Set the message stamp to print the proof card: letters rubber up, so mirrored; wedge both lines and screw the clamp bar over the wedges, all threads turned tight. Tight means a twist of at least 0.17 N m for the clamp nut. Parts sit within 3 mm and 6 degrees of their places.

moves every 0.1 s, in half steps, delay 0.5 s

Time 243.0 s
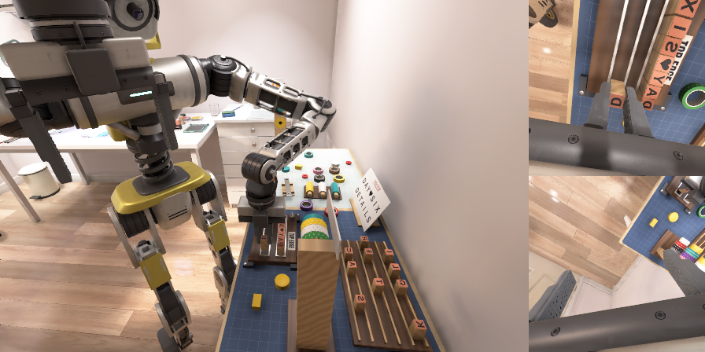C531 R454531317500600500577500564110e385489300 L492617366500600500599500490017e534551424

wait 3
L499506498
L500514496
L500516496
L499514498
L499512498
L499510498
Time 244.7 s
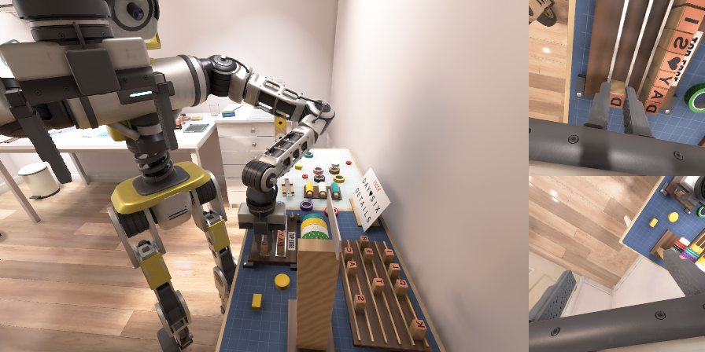C531 R454531317500600500577500564110e385489300 L492621364500600500599500490017e533553423

L500478500
L506458499
L536460497
L567472492500500500503e517466523
L586486491
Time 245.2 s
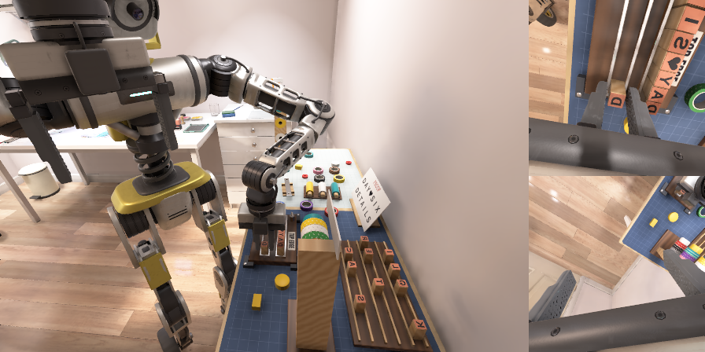C531 R454531317500600500577500564110e385489300 L492621364500600500599500490025e533553423

L594496489
L596500490
L596500490500500500503
L595500489
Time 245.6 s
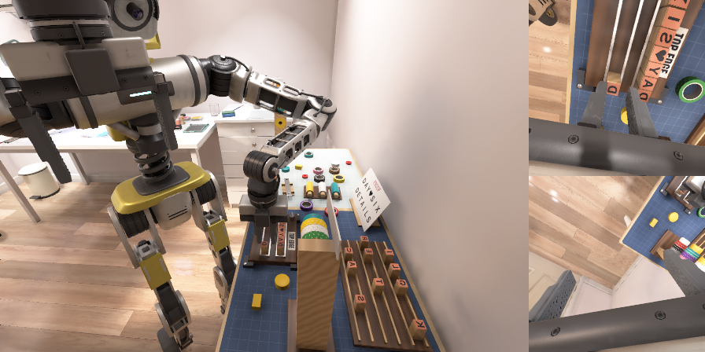C531 R454531317500600500577500564110e385489300 L498614364500600500599500490026e536547426

L596500490
L596500490
L595498489
L589500489
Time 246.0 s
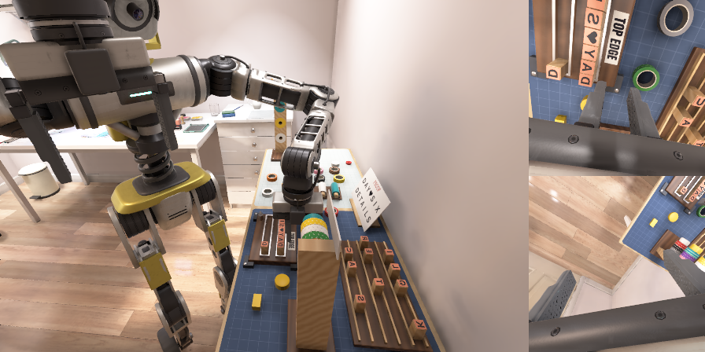C531 R454531317500600500577500564110e385489300 L518613362500600500599500490031e537544430

L584500492499502498503
L563500494
L541500495
L521500497
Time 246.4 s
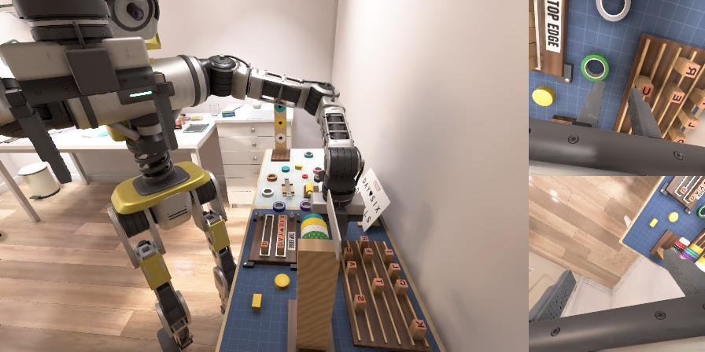C531 R454531317500600500577500564110e385489300 L540613359499600500599501490031e537542429

hold
hold
hold
hold
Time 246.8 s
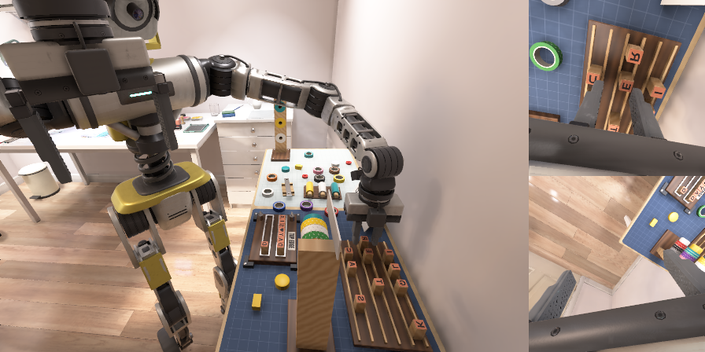C531 R454531317500600500577500564110e385489300 L556613358500600500599500489034e537542425

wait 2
L500524500
L500548500e495512489
L500550500
L499538498
L500522500
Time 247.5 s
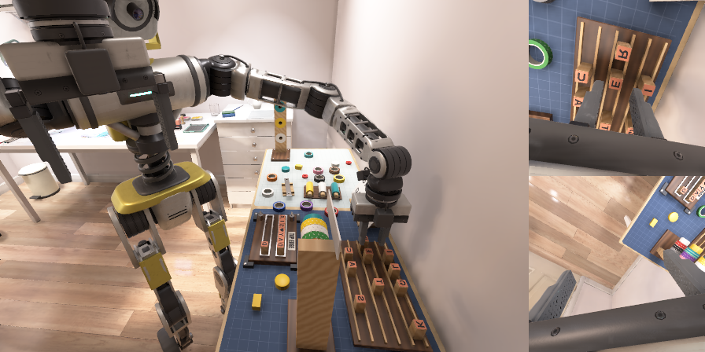C531 R454531317500600500577500564110e385489300 L557613357500600499599500489034e537542425

L500506500
hold
L500500500500500500466
L500500500
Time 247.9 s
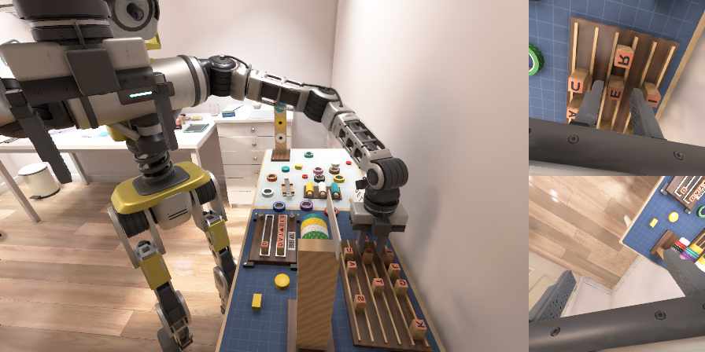C531 R454531317500600500577500564110e385489300 L557621357500600500599500489034e536546423

hold
hold
hold
hold
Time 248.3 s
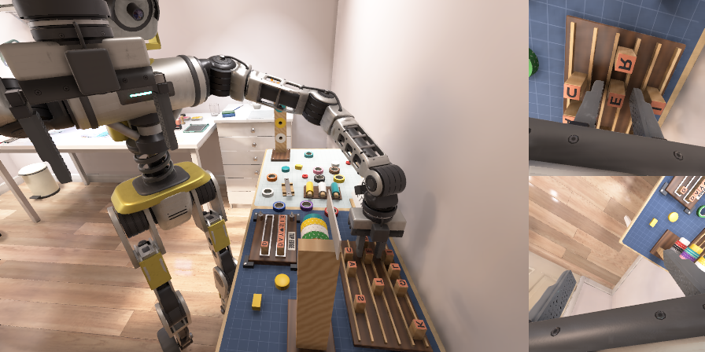C531 R454531317500600500577500564110e385489300 L557623357500600500599500489031e536546423

L500470500
L496442500
L470434507
L441446515503498501500
L417468519
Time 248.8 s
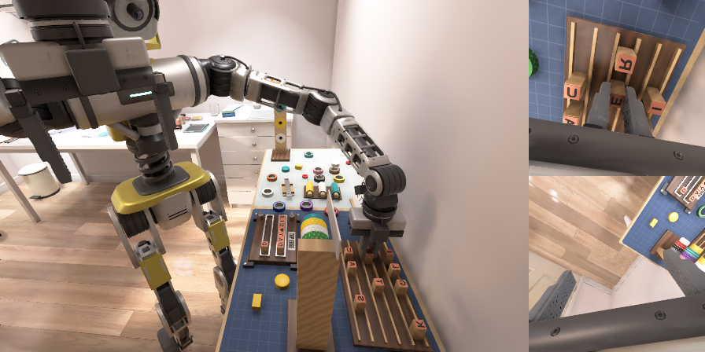C531 R454531317500600500577500564110e385489300 L557623357500600500599500489017e536546423

L399490523
L391500526
L393502525e501500517
L392502523
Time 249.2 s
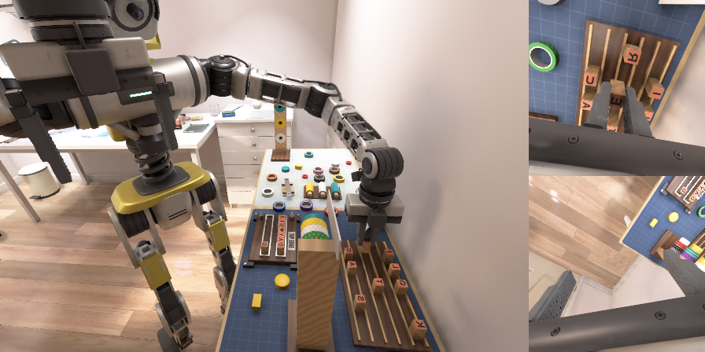C531 R454531317500600500577500564110e385489300 L553612358500600499599500489017e537542426

L392500523
L392500523
L394504523
L405512518
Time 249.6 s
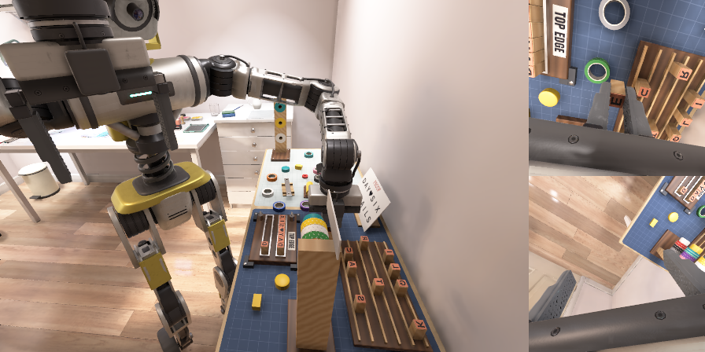C531 R454531317500600500577500564110e385489300 L528609364500600500599500490017e538541434

L421522513
L453532503
L485536496
L499524494
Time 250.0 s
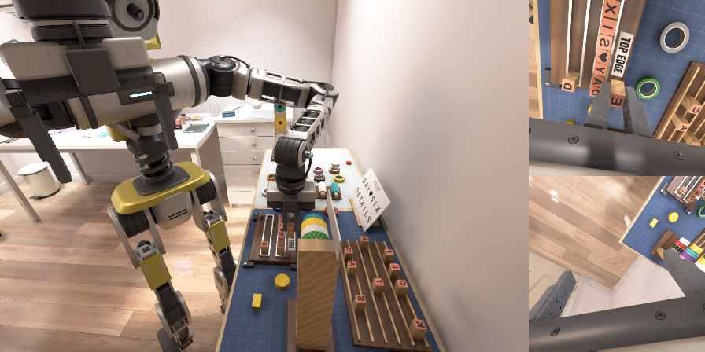C531 R454531317500600500577500564110e385489300 L507609369500600500599500490017e538543434

L501508497
hold
hold
L501506497
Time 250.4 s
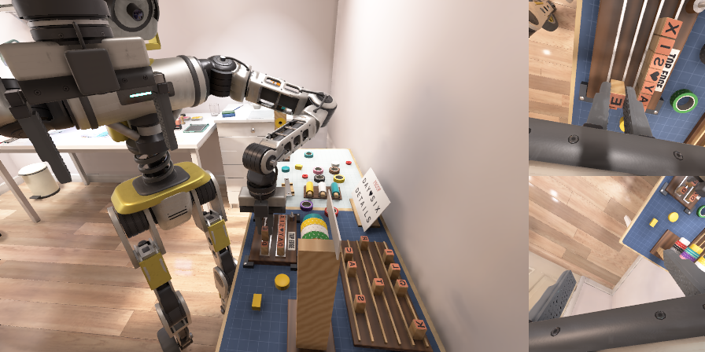C531 R454531317500600500577500564110e385489300 L493616370500600501599500490017e535550428

L499514494
L498516495
L499514498e498502496
L500512500e501498497
L499510498
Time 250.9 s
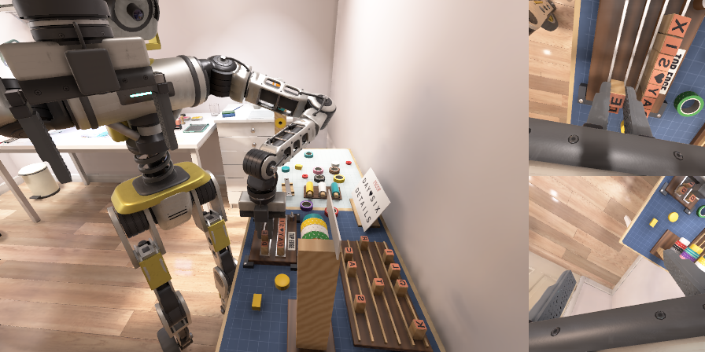C531 R454531317500600500577500564110e385489300 L493617370500600500599500490017e535551428

hold
L500502500
hold
hold
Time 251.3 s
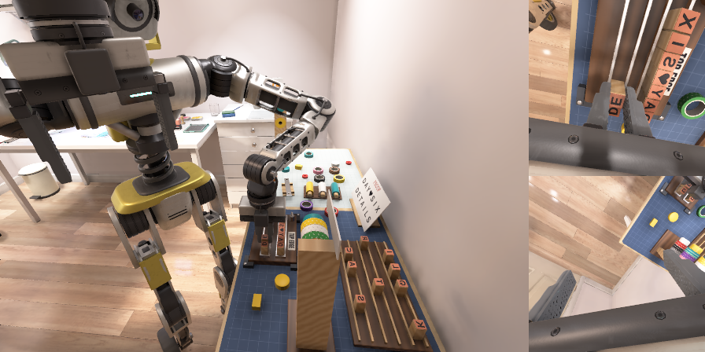C531 R454531317500600500577500564110e385489300 L493620369500600500599500490017e534552427

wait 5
L500502500500500500510
L500502500500500500508
L500500500
hold
L500486500
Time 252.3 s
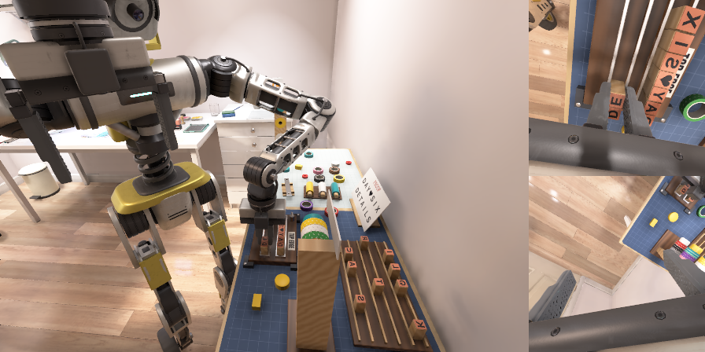C531 R454531317500600500577500564110e385489300 L493621369500600500599500490017e534552426

L500462500
L519454489
L553468472
L576484460500500500503
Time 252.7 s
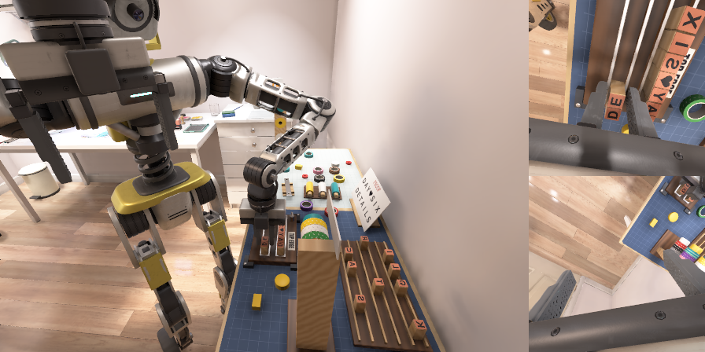C531 R454531317500600500577500564110e385489300 L493621369500600500599500490025e534552426

L587494455
L590498452
L590500452
L591500453500500500503
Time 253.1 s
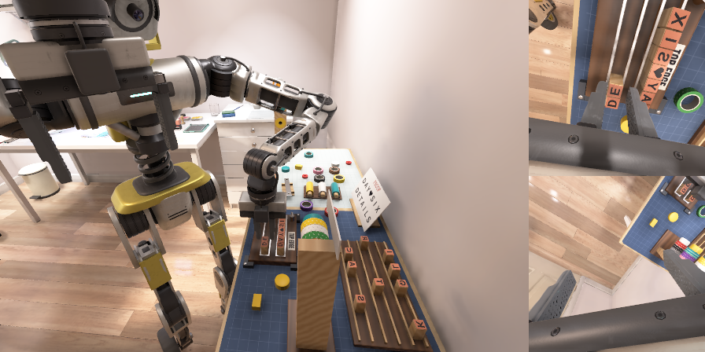C531 R454531317500600500577500564110e385489300 L494615368500600500599500490025e535549426

L591500453e497488469
L590500452e494488461
L590500452
L589500454
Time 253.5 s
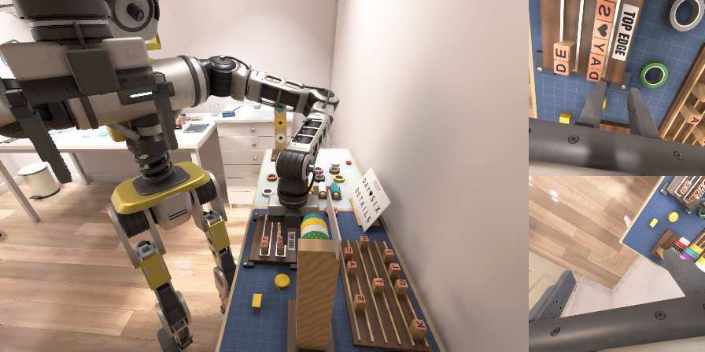C531 R454531317500600500577500564110e385489300 L513613358500600500599500490028e536546425

L585500456
L571500462499500498503
L551500473
L530500484
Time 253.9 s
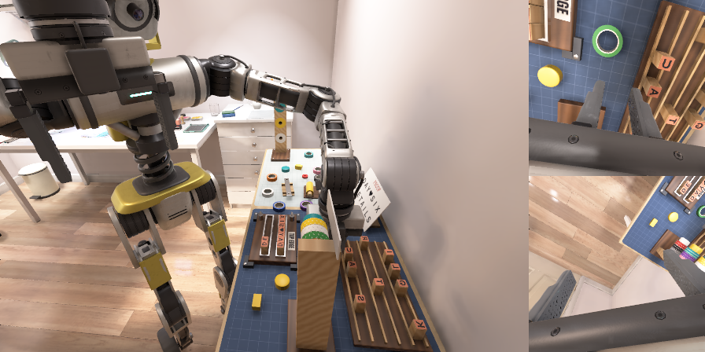C531 R454531317500600500577500564110e385489300 L535613346499600501599501490031e535544415

L513500494
hold
hold
hold
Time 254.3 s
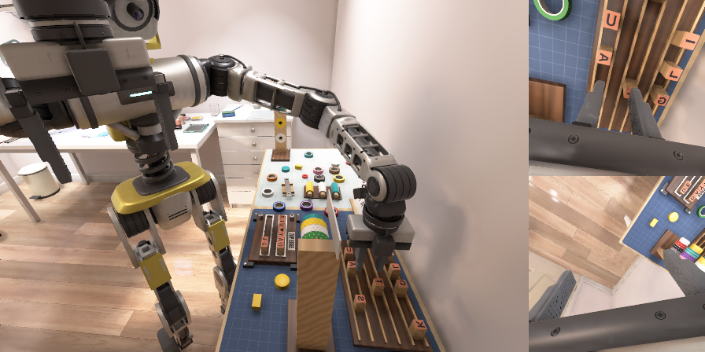C531 R454531317500600500577500564110e385489300 L552613338499600501599501490031e530543403

hold
hold
L502526499
L502548499
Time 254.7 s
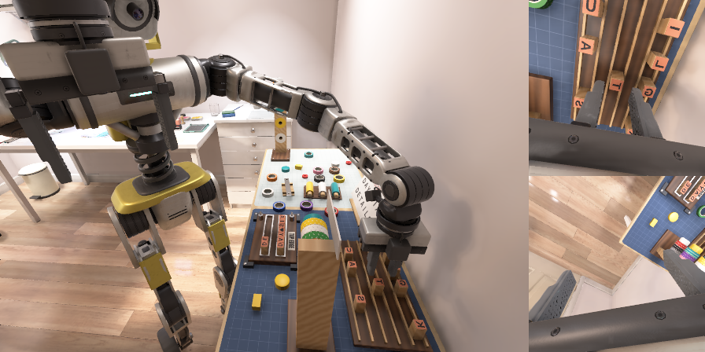C531 R454531317500600500577500564110e385489300 L555613336500600500599500490034e529543402

L500550500
L499538498
L500522500
L500506500
hold
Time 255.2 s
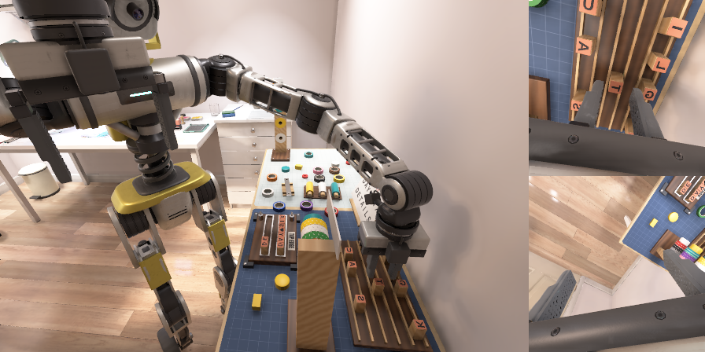C531 R454531318500600500577500564110e385489300 L555617336500600500599500490034e528544401

L500500500500500500466
L500500500
hold
hold
